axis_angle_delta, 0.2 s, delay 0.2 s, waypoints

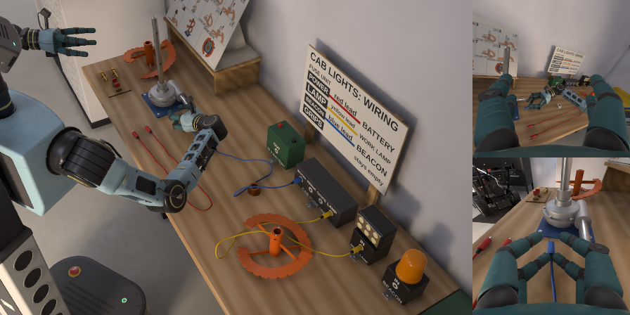R 591 -99 46, 31 88 -36, 94 -34 0, 23, tips 19 -20 131, 19 19 131, -19 9 129, -19 -9 128. L 436 89 361, 53 -84 -7, -79 -53 31, 112, tips 19 66 131, 19 -66 131, -19 -66 131, -19 66 131. Base. Camera -453 -914 1180, 61 34 -72, 50 -87 1

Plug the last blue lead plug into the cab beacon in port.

right position: -0.2 -3.0 4.5; rotation: -0.74 0.31 -0.60 8.9; gripper: 2.4; thumb: 0.0 0.0 0.0; index: 0.0 0.0 0.0; middle: 0.0 -1.6 -0.9; ring: 0.0 1.6 -0.9
left position: 0.0 0.0 0.0; rotation: 0.44 -0.83 0.33 0.1
base: 0.0 0.0 0.0
